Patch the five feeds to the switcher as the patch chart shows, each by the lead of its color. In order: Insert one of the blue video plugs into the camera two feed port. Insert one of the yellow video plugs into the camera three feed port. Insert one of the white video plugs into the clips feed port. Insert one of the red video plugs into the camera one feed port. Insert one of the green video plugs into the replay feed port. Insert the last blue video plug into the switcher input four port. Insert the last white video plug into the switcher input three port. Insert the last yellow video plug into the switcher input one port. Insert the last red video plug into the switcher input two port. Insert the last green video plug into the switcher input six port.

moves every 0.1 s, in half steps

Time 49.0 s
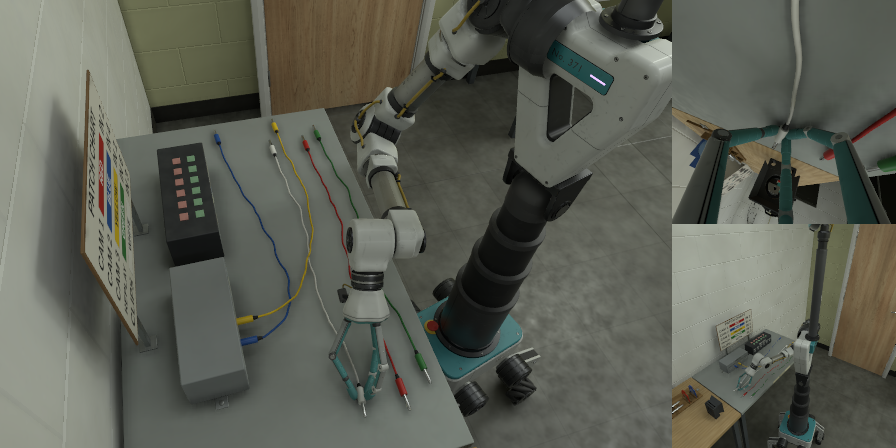C551 R519727334500571430600500500008t500485699i505507697m495507697e528685475

R502472499
Ri492491496m507489496
R503486500
hold
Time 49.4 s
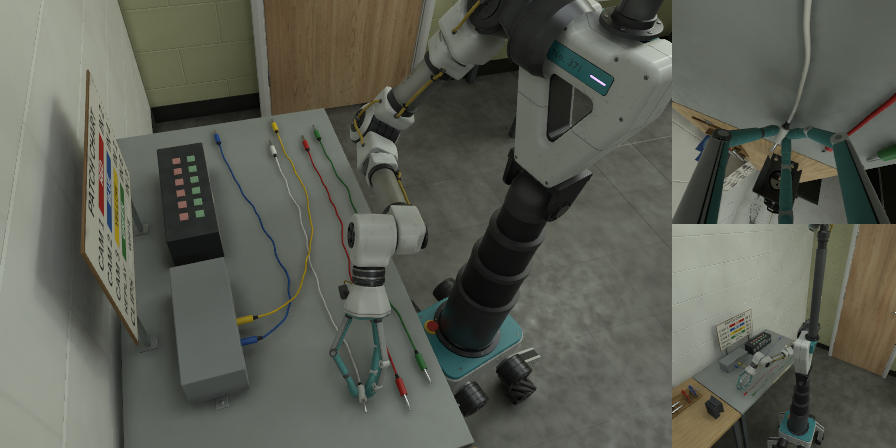C551 R519724334500570429600500500008t500486699i505507697m495507697e528685475

hold
hold
R502490499502504499500t500519493i489488494m511487494
R501480502503512500500t500528488i478482487m522481487
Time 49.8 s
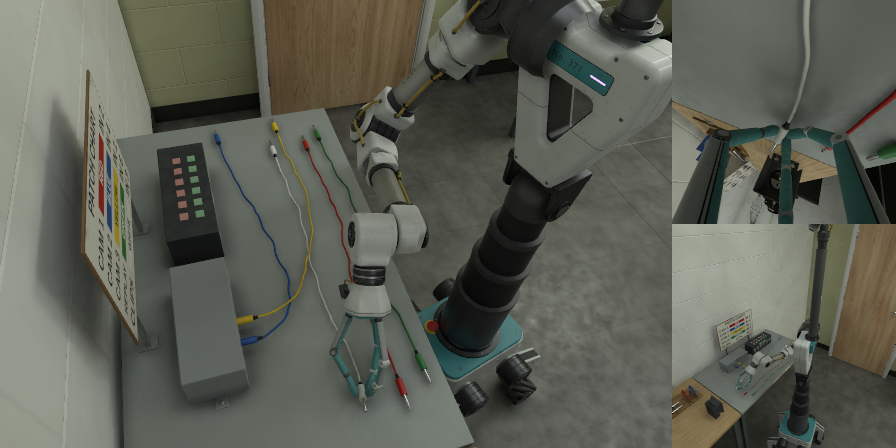C551 R519723334499571429600500499007t500486699i505507697m496507697e528685475

R495466510507522499500t500531486i474480484m525478484
R488458520510532499500t500531486m525478484e527516485
R470448542514546498500e528516487
R451446563517556496500t500530487i475479485e526516488
